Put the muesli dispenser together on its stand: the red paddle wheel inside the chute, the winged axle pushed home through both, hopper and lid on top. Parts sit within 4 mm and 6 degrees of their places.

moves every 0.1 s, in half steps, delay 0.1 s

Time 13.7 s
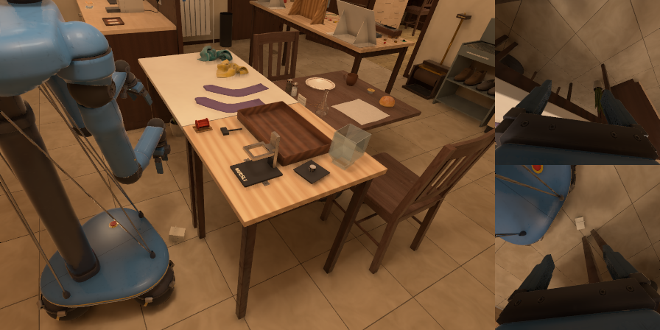C539 R407742535500600500500500600092e400681456 L369694613517591539409500541094e331682529

R500536500e500540500 L499538498e500540500
R500538500e500540500 L500538500e500540500
R500540500e500540500 L500538500e500540500
R500540500e500540500 L500538500e500540500
R500538500e500540500 L500538500e500540500
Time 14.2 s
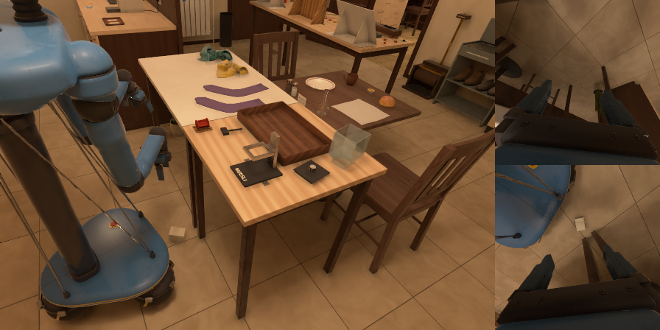C539 R407753535500600500500500600092e400693456 L369705613517591539409500541094e331694529

R499540498e499540498 L500540500e500540500
R499540498e499540498 L500540500e500540500
R500534500e500540500 L500534500e501540502
R500528500e500540500 L500528500e502540506
R500522500e500532500 L500522500e502532506
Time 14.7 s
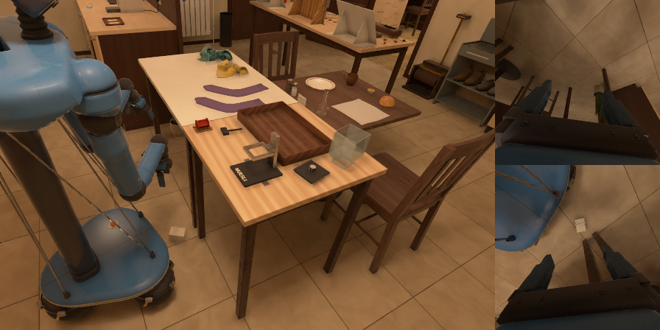C539 R407763535500600500500500600092e400704456 L369716613517591539409500541094e331705529

R500514500e500520500 L500516500e501518502
R500508500e500508500 L499508498e499508498
L499504498
R500502500
hold
hold
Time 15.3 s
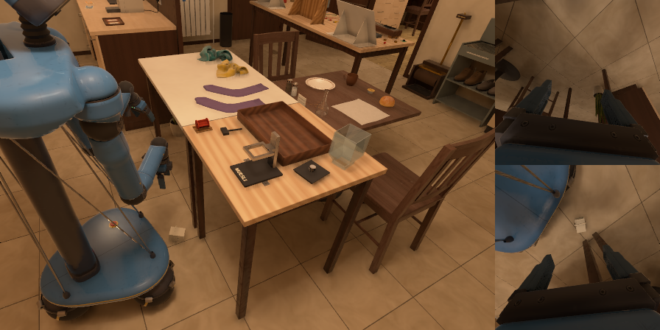C539 R407766535500600500500500600092e400709456 L369718613517591539409500541094e332710530

hold
R500504500 L500502500
R500510500e500510500 L500508500e500508500
R500516500e500518500 L500516500e500518500
R500522500e500526500 L500524500e500526500
R500530500e500532500 L500530500e500532500
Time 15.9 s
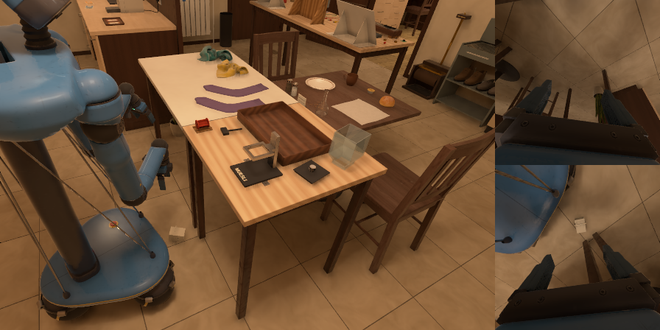C539 R407769535500600500500500600092e400711456 L369721613517591539409500541094e332711529

R500536500e500538500 L500536500e500538500
R500542500e500540500 L500542500e499540498
R500550500e500540500 L500550500e498540494
R500550500e500540500 L500550500e498540494
R499542498e499540498 L500542500e499540498
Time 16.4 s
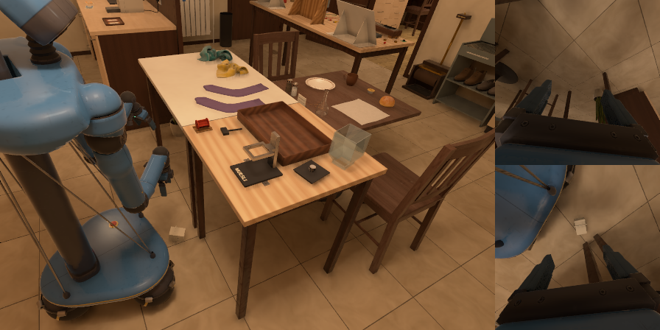C539 R407781535500600500500500600092e400721456 L369734613517591538409500541094e331722529

R500538500e499540498 L500538500e500540500
R500538500e500540500 L500538500e500540500
R500540500e500540500 L500538500e500540500
R500540500e500540500 L500540500e500540500
R500538500e500540500 L500538500e500540500
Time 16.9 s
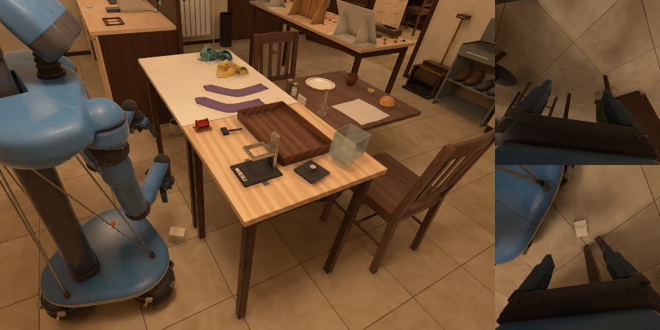C539 R407792535500600500500500600092e400732456 L369745613517591539409500541094e331733529

R500540500e500540500 L500540500e500540500
R500540500e500540500 L500538500e500540500
R500538500e500540500 L500538500e500540500
R500540500e500540500 L500540500e500540500
R500540500e500540500 L500540500e500540500
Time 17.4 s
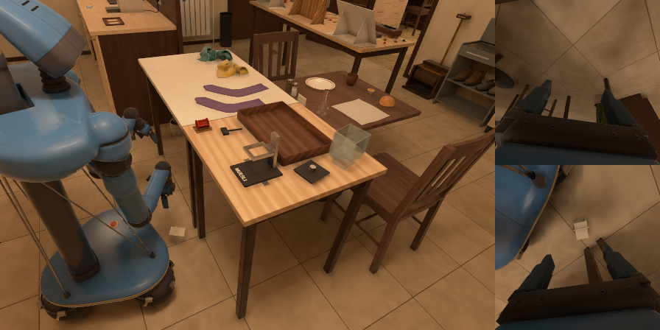C539 R407804535500600500500500600092e400743456 L369756613517591539409500541094e331744529

R500538500e499540498 L499538498e500540500
R498540501e499540498 L500540500e500540500
R499540498e499540498 L500540500e500540500
R500538500e500540500 L500538500e500540500
R500538500e500540500 L500538500e500540500
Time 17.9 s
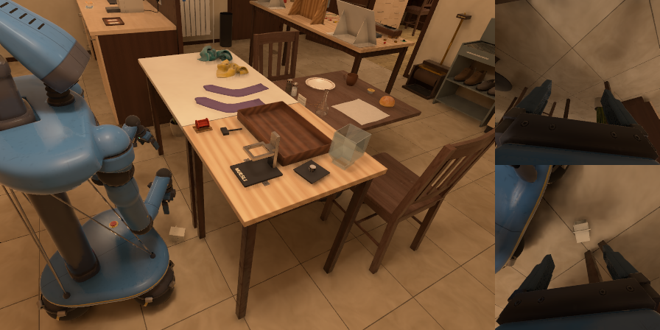C539 R407815535500600500500500600092e400754456 L369767613517591539409500541094e331755529

R500538500e500540500 L500538500e500540500
R500540500e500540500 L500540500e500540500
R500540500e500540500 L500540500e500540500
R500540500e500540500 L500540500e500540500
R500538500e500540500 L500538500e500540500
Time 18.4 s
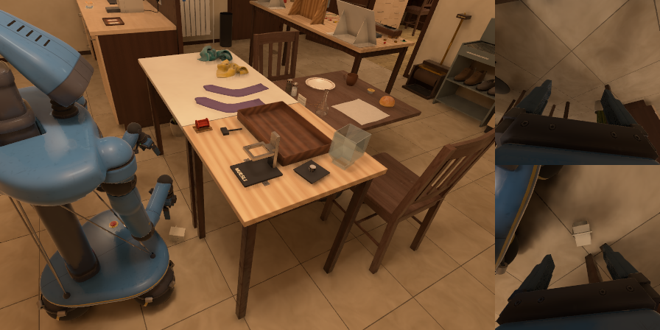C539 R407826535500600500500500600092e400766456 L369778613517591539409500541094e331767529

R500540500e500540500 L500540500e500540500
R500538500e500540500 L500538500e500540500
R500540500e500540500 L500540500e500540500
R500540500e500540500 L500540500e500540500
R500538500e500540500 L499538498e500540500
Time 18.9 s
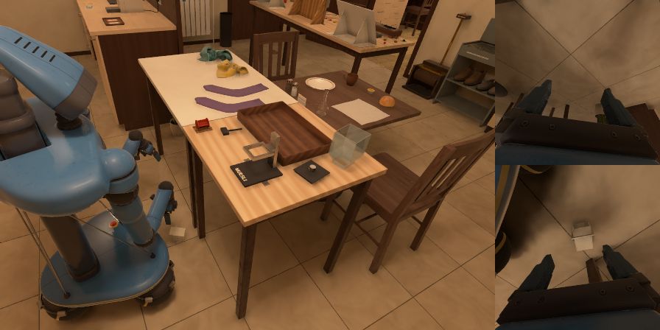C539 R407837535500600500500500600092e400777456 L369790613517591539409500541094e331778529

R500538500e499540498 L499536498e500540500
R500536500e499540498 L500534500e501540502
R500530500e500540500 L501530502e502540506
R500520500e500532500 L500522500e502532506
R500514500e500518500 L500514500e501518502
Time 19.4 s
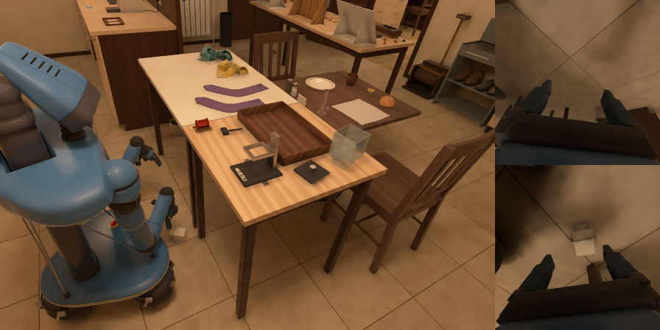C539 R407847535500600500500500600092e400788456 L369799613517591539409500541094e331789529

Re500506500 Le500506500
L500504500
hold
hold
hold
R505510503501500502500
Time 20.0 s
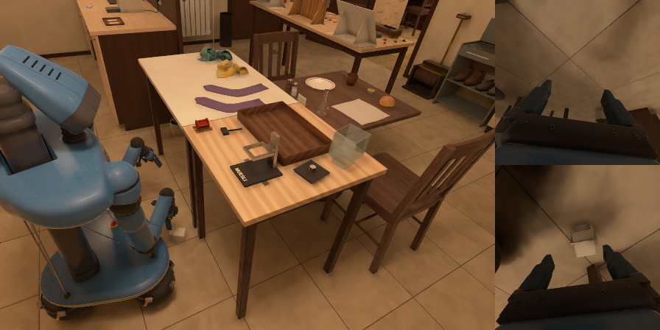C539 R407848535500600500500500600092e400790456 L369800613517591539409500541094e332791530

R510524505500500506500
R518544509501498510500
R527562512502500512500
R530572515500500513500
R528576516500500513500
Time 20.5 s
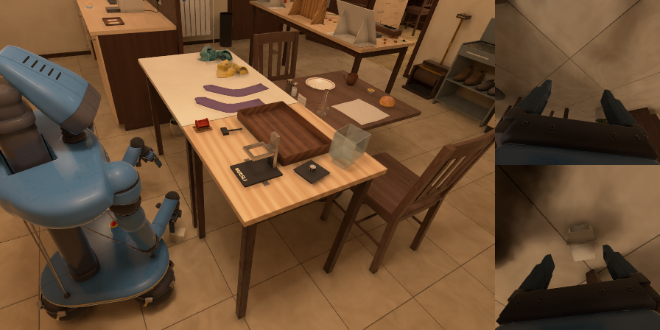C539 R411858537493600501500499600092e402790459 L369800613517591539409500541094e332791530

R520574510501500508500
R510572505501500504500
R505568503
R503562501
R500546500
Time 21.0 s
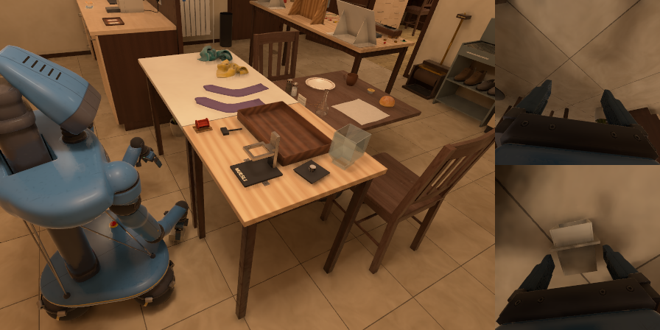C539 R416878540486599500500500600092e406786470 L369800613517591539409500541094e332791530

R498528501
R500512500
hold
R500500500
hold
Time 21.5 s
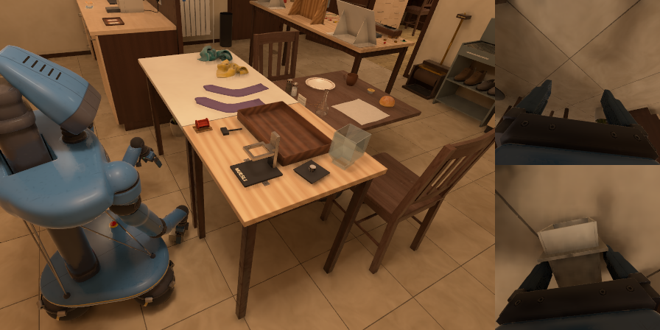C539 R416886540486599501500499600092e408784474 L369801613517591539409500541094e332791529

hold
R500500500500500500460
R500500500500500500460
R500500500500500500460
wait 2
R500498500500500500460
R500498500500500500490
R500500500500500500490
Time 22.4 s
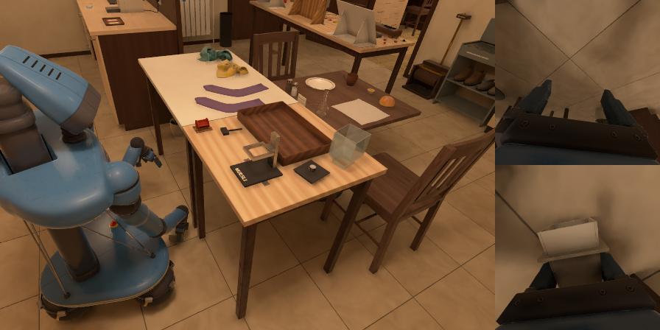C539 R416886540486599500500500600068e408784475 L369801613517591539409500541094e332791529

R500498500501500502490
R500486500
R500472500500500500500
R498448501
R497424499499500498500
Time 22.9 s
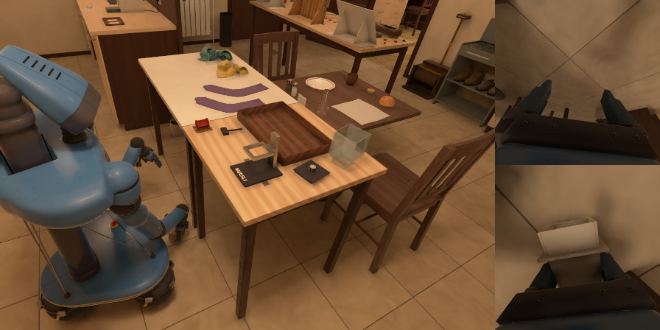C539 R416881540486599501500499600068e407785472 L369801613517591539409500541094e332791529

R492402494498500494500
R485386492499500492500
R480380490499500490500
R477382487499500490500
R479398488499500490500
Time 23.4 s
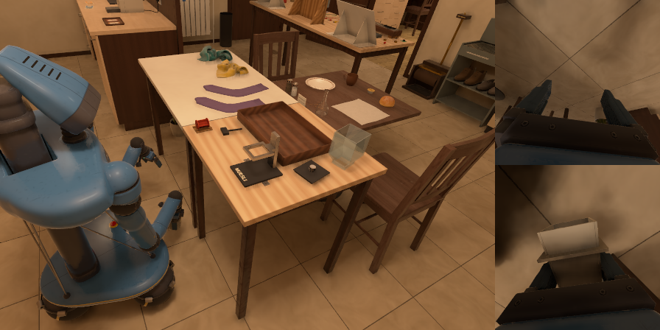C539 R412852538493600501500499600068e403790459 L369801613517591539409500541094e332791529

R482416491499500492500
R487440494498500494500
R492466496499500496500
R497484499
hold
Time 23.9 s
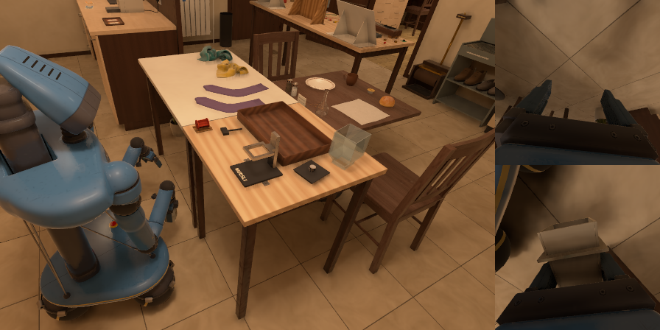C539 R409834536500600501500499600068e401790457 L369801613517591539409500541094e332791529

hold
hold
R501498502 L500498500
R501492502 L500492500
R500486500e501486502 L500486500e500488500
R500480500e500476500 L500480500e499478496
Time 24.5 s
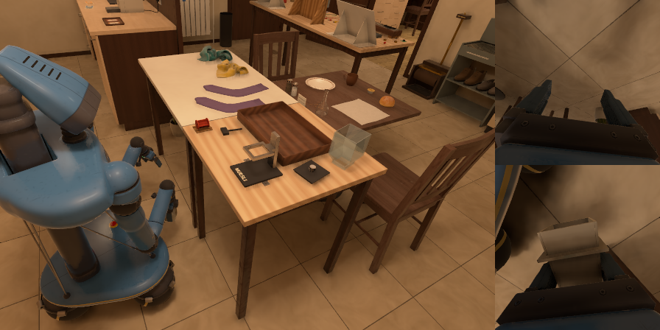C539 R409833536499600501500499600068e401790457 L369799613517591539409500541094e332791530

R500474500e500472500 L499476498e499472496
R499470498e500468500 L499470498e499468498
R499462498e500462500 L500462500e500462500
R500456500e501458502 L500456500e501460502
R500452500e501460504 L500454500e501460504
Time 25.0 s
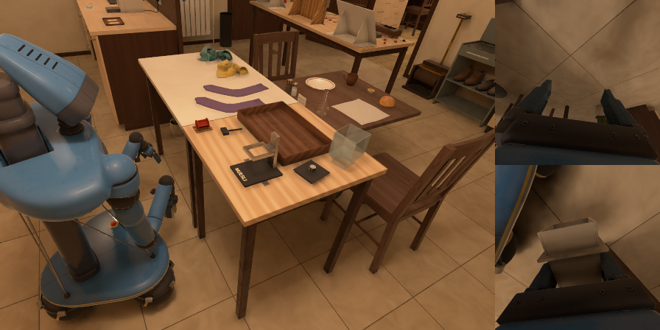C539 R409824536499600501500499600068e401782457 L369791613517591539409500541094e332783530

R500450500e501460504 L500450500e502460506
R500454500e501460502 L500454500e501460504
R500458500e501460502 L500458500e500460500
R500462500e501460502 L500462500e500460500
R500462500e501460502 L500462500e500460500
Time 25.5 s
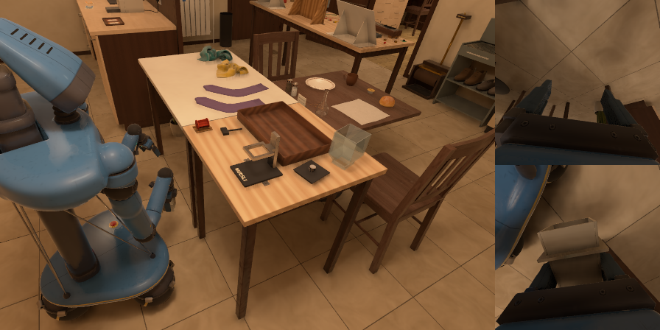C539 R409812536499600501500499600068e401771458 L369778613517591539409500541094e332772530

R500460500e501460502 L500460500e500460500
R500458500e501460502 L500458500e500460500
R500460500e501460502 L500460500e500460500
R500458500e501460502 L500460500e500460500
R500460500e500460500 L500460500e499460498
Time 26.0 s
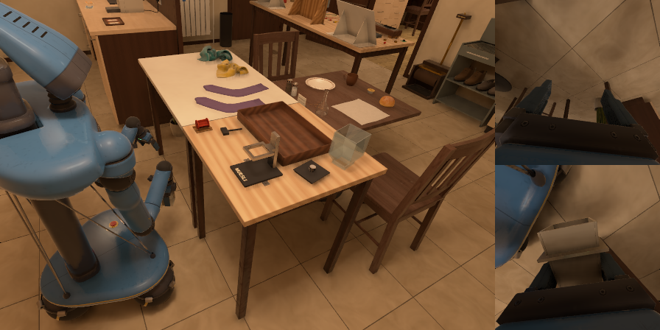C539 R409801536499600501500499600068e401759458 L369767613517591539409500541094e332761531

R498458501e501460502 L500458500e500460500
R500460500e501460502 L500460500e500460500
R500460500e500460500 L500460500e499460498
R500460500e500460500 L500462500e499460498
R500462500e500460500 L500462500e499460498
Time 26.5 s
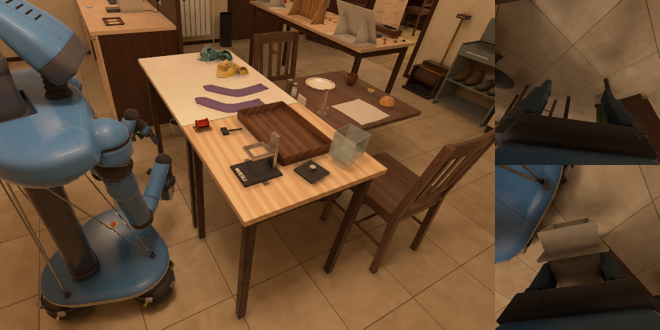C539 R409789536499600501500499600068e401748458 L369756613517591539409500541094e332749531

R500458500e500460500 L500458500e500460500
R499458498e500460500 L500458500e500460500
R500460500e500460500 L500460500e500460500
R500460500e501460502 L499462498e499460498
R500456500e501460502 L499458498e500460500
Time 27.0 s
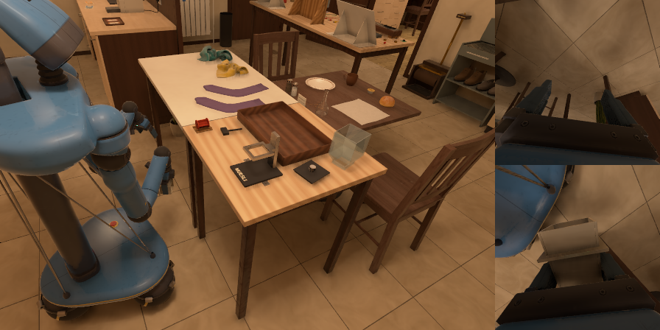C539 R409778536499600501500499600068e401737458 L369744613517591539409500541094e332738531

R500458500e500460500 L500458500e500460500
R500462500e500460500 L500460500e500460500
R500460500e500460500 L500460500e500460500
R500460500e500460500 L500460500e500460500
R500458500e501460502 L500460500e500460500
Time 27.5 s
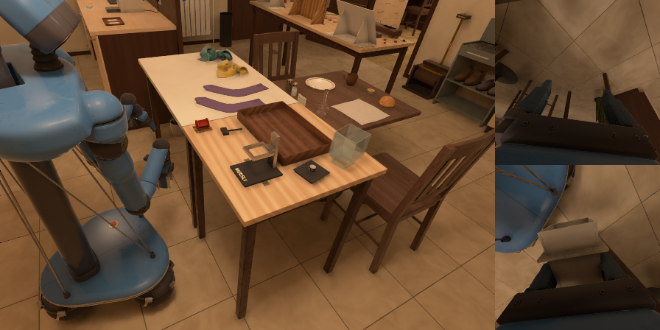C539 R409767536499600501500499600068e401726458 L369733613517591539409500541094e332727530

R499458498e501460502 L500460500e500460500
R500458500e500460500 L500458500e500460500
R500460500e501460502 L500458500e500460500
R500460500e501460502 L500460500e500460500
R500458500e500460500 L500460500e500460500
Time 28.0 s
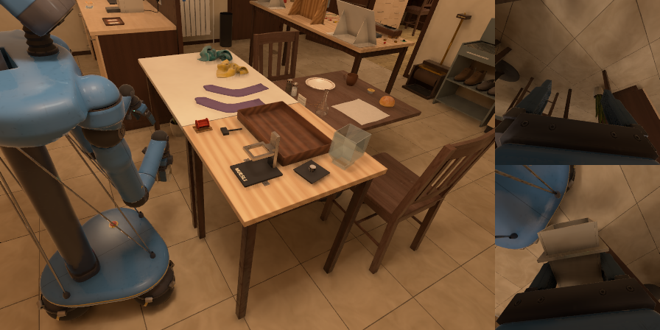C539 R409756536499600501500499600068e401714458 L369722613517591539409500541094e332716531

R500458500e500460500 L500460500e500460500
R500460500e500460500 L500460500e499460498
R500460500e500460500 L500460500e499460498
R500460500e500460500 L499460498e500460500
R500460500e500460500 L499460498e499460498
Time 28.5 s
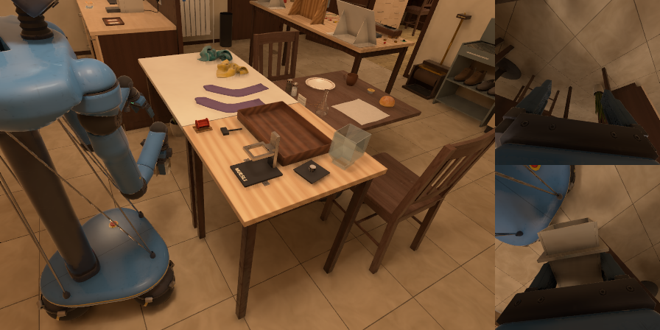C539 R409744536499600501500499600068e401703458 L369711613517591539409500541094e332704530

R500462500e500460500 L500462500e499460498
R499466498e500460500 L500468500e499460496
R499472498e499462498 L500474500e497464492
R500480500e500472500 L500478500e499474496
R500486500e500486500 L500484500e500486500
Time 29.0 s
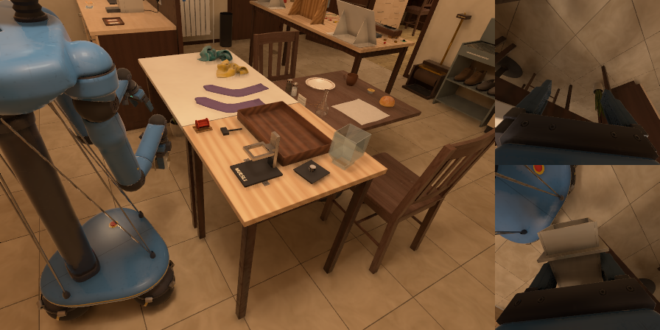C539 R409736536499600501500499600068e401692457 L369702613517591539409500541094e332693530

R500490500e501494502 Le501494502
L500496500
hold
hold
R500496500 L500496500
R500488500e501490502 L500488500e500490500
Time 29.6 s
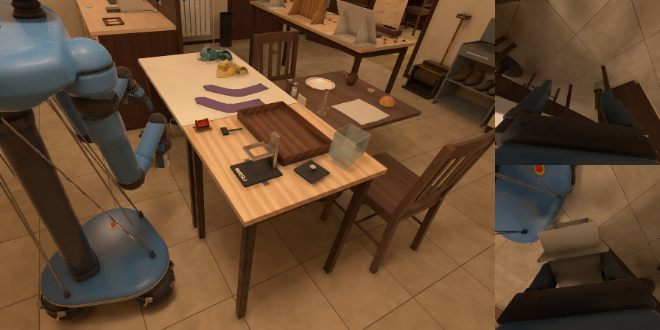C539 R409734536499600501500499600068e401690457 L369701613517591539409500541094e332691529

R500478500e501478502 L500478500e500478500
R500468500e501468502 L500468500e499468498
R500460500e501462502 L499460498e500462500
R500452500e501460502 L499452498e501460504
R499450498e501460502 L500452500e502460506
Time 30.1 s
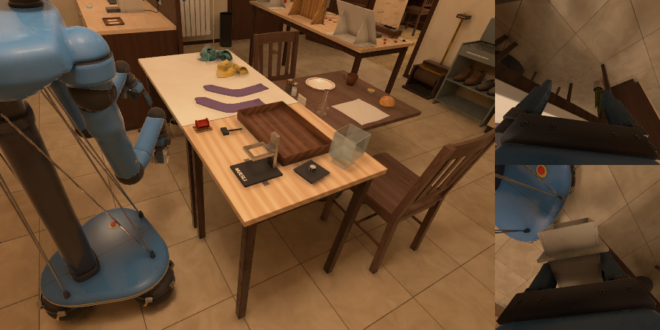C539 R409726536499600501500499600068e401684457 L369692613517591539409500541094e332685530

R499452498e501460502 L500454500e501460504
R500458500e501460502 L500458500e501460502
R498462501e501460502 L500462500e500460500
R500460500e501460502 L500462500e500460500
R500458500e501460502 L500458500e500460500
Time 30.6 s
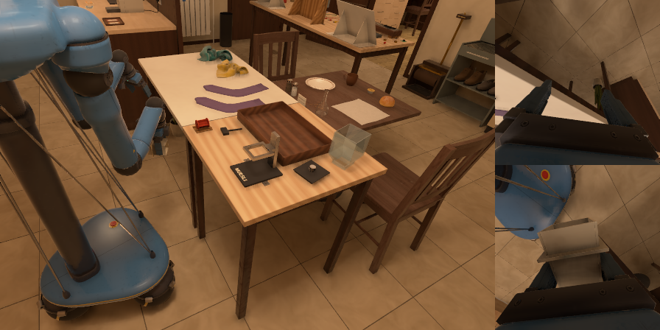C539 R409714536499600501500499600068e401673458 L369680613517591538409500541094e332674530

R500460500e500460500 L500460500e500460500
R500460500e500460500 L500460500e500460500
R500458500e501460502 L500458500e500460500
R500460500e500460500 L500458500e500460500
R500460500e500460500 L499460498e499460498
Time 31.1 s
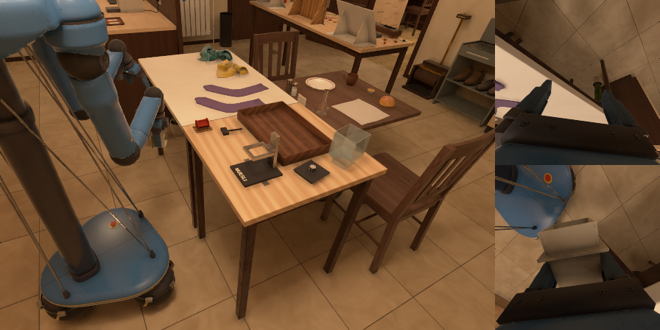C539 R409702536499600501500499600068e401661458 L369669613517591539409500541094e332663531

R499460498e500460500 L499460498e499460498
R499458498e500460500 L500460500e500460500
R500458500e501460502 L500460500e500460500
R500458500e501460502 L500460500e500460500
R500460500e500460500 L500460500e500460500
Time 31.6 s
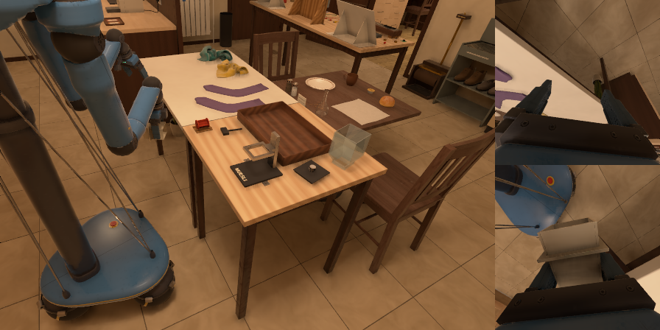C539 R409691536499600501500499600068e401650458 L369658613517591539409500541094e332651530

R500460500e500460500 L500460500e500460500
R500462500e500460500 L500460500e499460498
R500466500e500460500 L500466500e498460494
R499476498e499464498 L500476500e496466493
R499486498e499480498 L499488498e498480494
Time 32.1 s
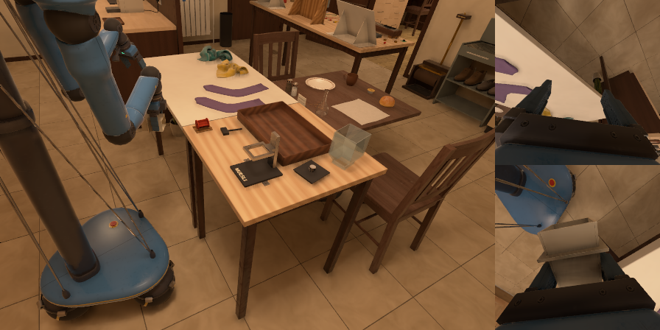C539 R409681536499600501500499600068e401639458 L369648613517591539409500541094e332640530

hold
L500498500
hold
hold
hold
R511494494499502496500
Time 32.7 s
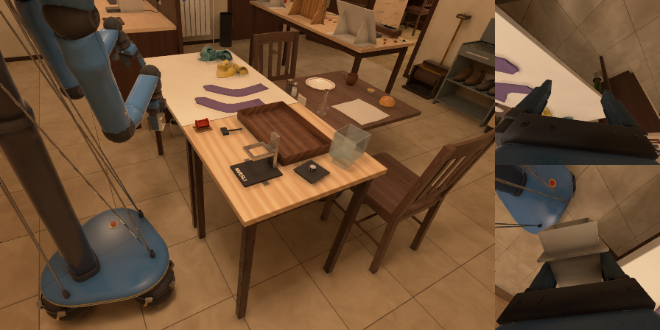C539 R409681536499600501500499600068e401636457 L369647613517591538409500541094e331638529

R525488485499502492500
R544480473500504487500 L500498500
R564474459500508481500
R588466447499512473500
R605460442499514466500
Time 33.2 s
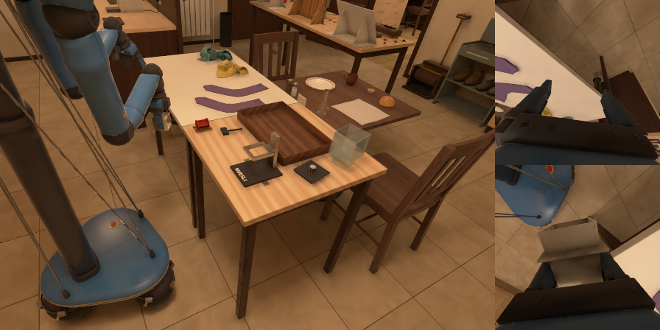C539 R418677530509600501504499600068e401637453 L369647613517591539409500541094e332638529

R613458441499516465500
R616458444497518465500
R618458448492520465500
R620460449490522465500
R619458445487526466500
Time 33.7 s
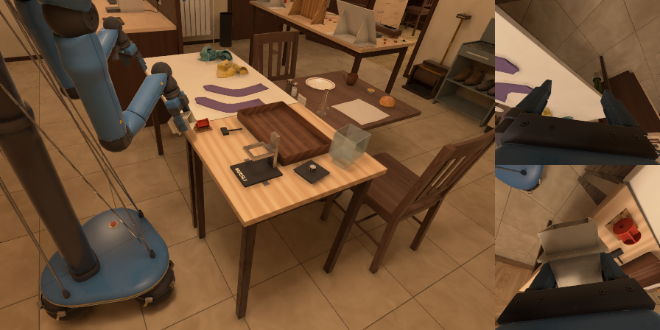C539 R449665515539592495519497598068e402638447 L369647613517591539409500541094e332638529

R615458440481532468500
R612456437475536468500
R606454433471540470500
R598454433469540470500
R590454436467538471500
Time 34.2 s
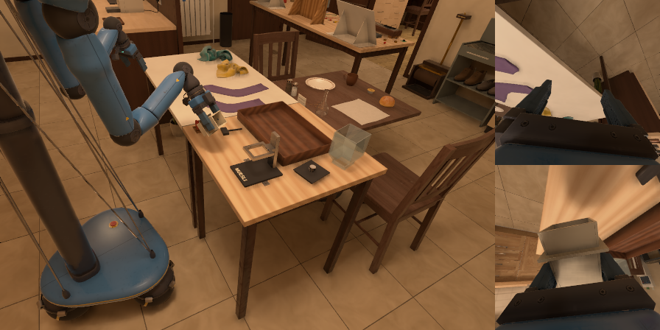C539 R481654498557573463549506587068e409636455 L369647613517591539409500541094e332638529

R584454436465536470500
R580454437466534467500
R579454440465532463500
R576456443465528463500
R571466447467522465500
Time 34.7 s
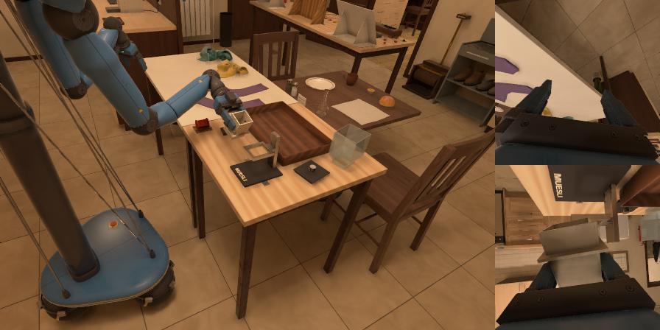C539 R505642481555537425578510562068e421631465 L369647613517591539409500541094e332638529

R564478453470518466500
R549502465474512473500
R533524478483506480500
R518532490492502490500
R506526498
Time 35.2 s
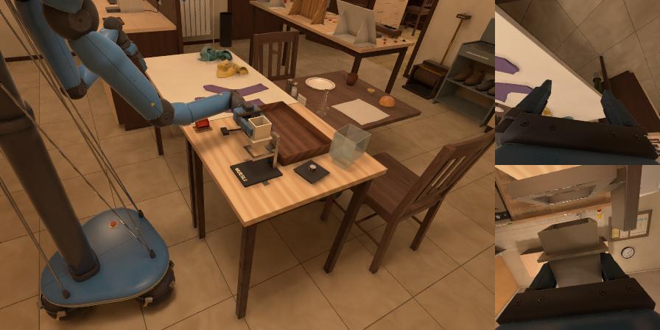C539 R520640469547502412588500547068e433626469 L369647613517591539409500541094e332638529

R500514500
R498504501
hold
hold
R502504499
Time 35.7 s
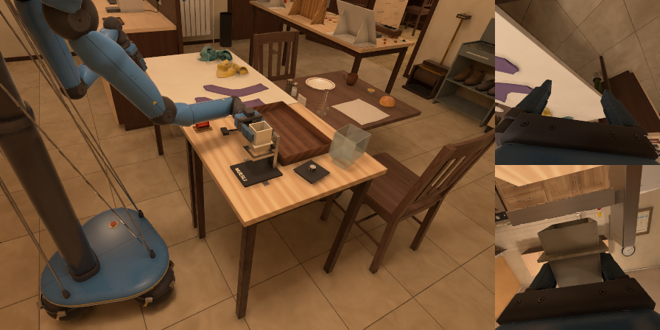C539 R521644469547501412588500547068e434625470 L369647613517591539409500541094e332638529

R502510499498498501500
R500512500
R498514501
R500516500
R500518500
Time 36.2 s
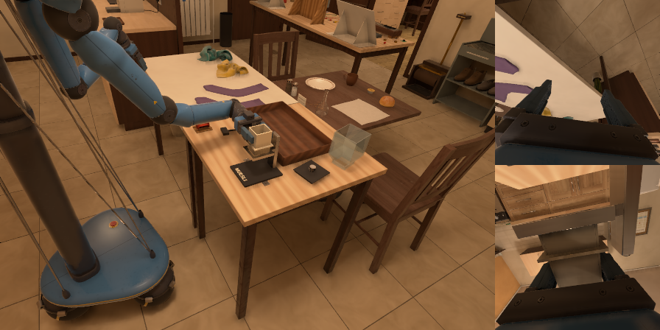C539 R521647469548500412588500548068e435625470 L369647613517591539409500541094e332638529

R500522500
R500524500
R499520498
R499514498
hold
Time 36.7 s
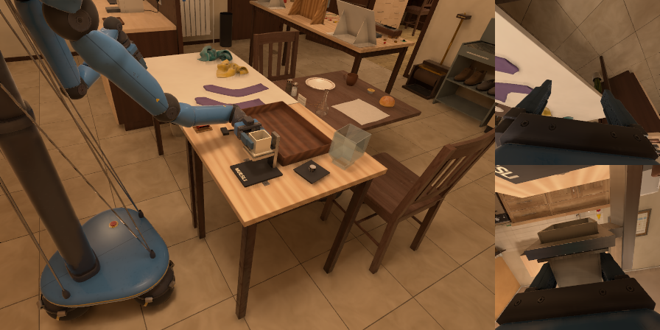C539 R521653469548500412588500548068e437623472 L369647613517591539409500541094e332638529

R498502501
hold
R500500500
R500500500500500500511
hold
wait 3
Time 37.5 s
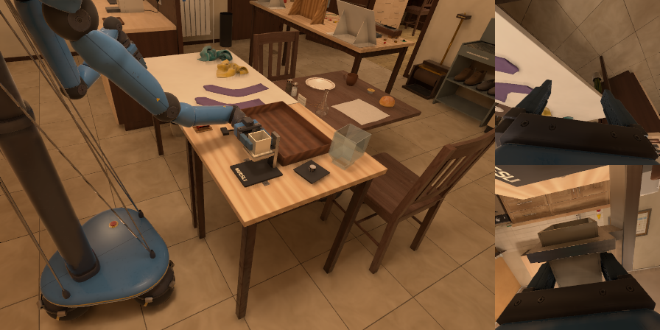C539 R521654469548500412588500548078e437622472 L369647613517591539409500541094e332638529

hold
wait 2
R495498510
R487498523
R477496544
R466494562501500502500
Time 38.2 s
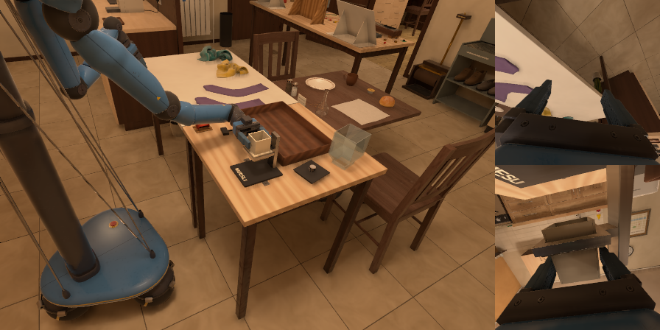C539 R519653473548500412588500548079e437622474 L369647613517591539409500541094e332638529

R453494581506498513500
R443498589511494526500
R441504581515490539500
R443508568520486548500
R446512560521480550500
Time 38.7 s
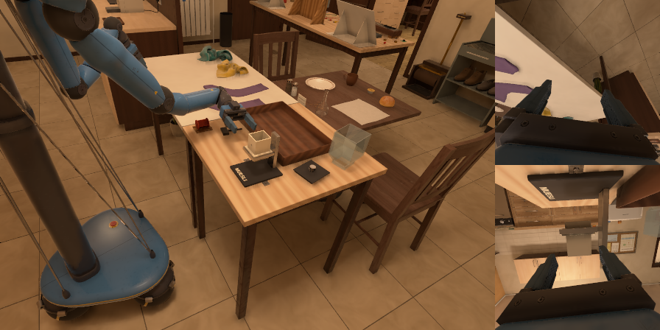C539 R504653495551520416583515554079e431621481 L369647613517591538409500541094e332638529

R449512557521476550500
R449512557520474548500
R450510559521470544500
R450510559520466542500
R448510560520464540500
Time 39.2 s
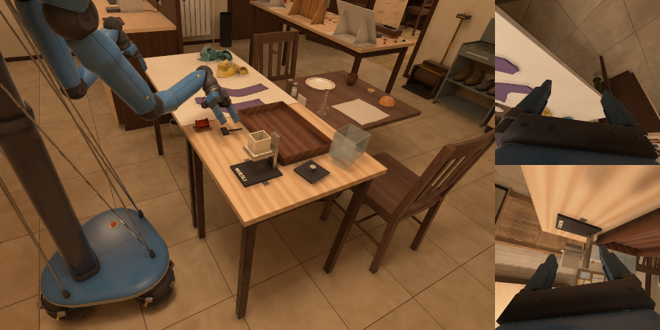C539 R490656511552558438553535577079e421626478 L369647613517591539409500541094e332638529

R449508561520462535500
R449508561522458533500
R447506562522456528500
R447506562523454526500
R448508564524452521500
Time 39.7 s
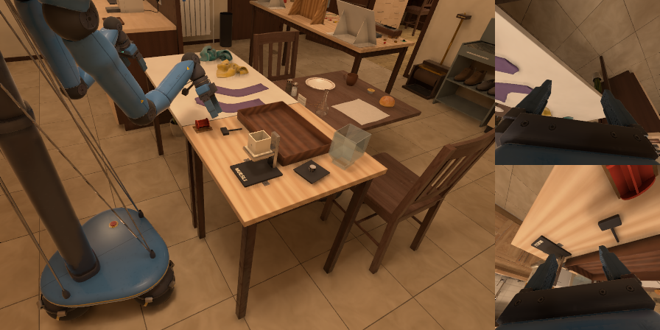C539 R475659529548584473507527596079e415629475 L369647613517591539409500541094e332638529

R449510561525452517500
R451514561525452513500
R453520556524456509500
R464534544518466504500
R477544531513476502500
